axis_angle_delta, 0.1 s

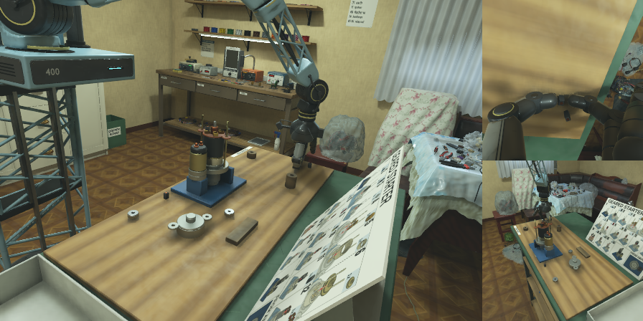R 734 450 19, 0 8 -100, -5 100 8, 17, tips 0 -21 157, 30 125 157, 0 19 160, -30 124 157. Base. Camera 913 -564 426, -35 86 -38, 91 41 10

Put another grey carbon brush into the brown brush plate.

position: 0.0 0.0 0.1; rotation: 0.50 -0.83 -0.27 0.1; gripper: 1.3; thumb: 0.0 0.3 0.0; index: 0.0 0.0 0.0; middle: 0.0 -0.3 0.0; ring: 0.0 0.1 0.0
base: 0.0 0.0 0.0
